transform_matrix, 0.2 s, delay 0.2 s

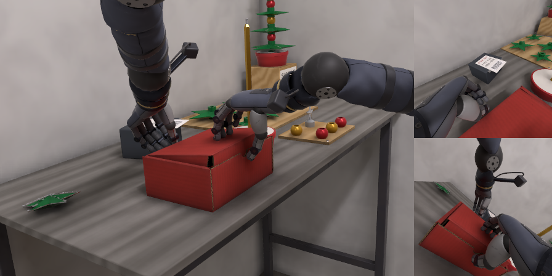R 529 -47 892, 42 -3 -91, 90 10 41, 59, tips 15 10 124, 21 84 125, 4 84 125, -12 80 122, -28 80 110. L 687 -28 878, -7 -43 -90, -99 14 0, 4, tips 15 -37 124, 21 -57 126, 4 -56 125, -12 -57 121, -27 -59 110. Base. Camera -12 593 1148, 66 -69 -28, -73 -68 -6
right matrix: -0.081 0.905 0.418 0.529 0.994 0.105 -0.034 -0.047 -0.074 0.413 -0.908 0.892; gripper: 0.059; thumb: 0.015 0.010 0.124; index: 0.021 0.084 0.125; middle: 0.004 0.084 0.125; ring: -0.012 0.080 0.122; little: -0.028 0.080 0.110
left matrix: -0.129 -0.989 -0.066 0.687 -0.889 0.145 -0.434 -0.028 0.438 0.003 -0.899 0.878; gripper: 0.004; thumb: 0.015 -0.037 0.124; index: 0.021 -0.057 0.126; middle: 0.004 -0.056 0.125; ring: -0.012 -0.057 0.121; little: -0.027 -0.059 0.110
base: 0.000 0.000 0.000

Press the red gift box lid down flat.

right matrix: -0.082 0.906 0.416 0.527 0.994 0.106 -0.034 -0.047 -0.074 0.411 -0.909 0.873; gripper: 0.063; thumb: 0.015 0.008 0.124; index: 0.021 0.086 0.125; middle: 0.004 0.086 0.125; ring: -0.012 0.082 0.122; little: -0.028 0.082 0.110
left matrix: -0.128 -0.990 -0.066 0.687 -0.889 0.144 -0.434 -0.028 0.439 0.003 -0.899 0.878; thumb: 0.015 -0.038 0.124; index: 0.021 -0.056 0.125
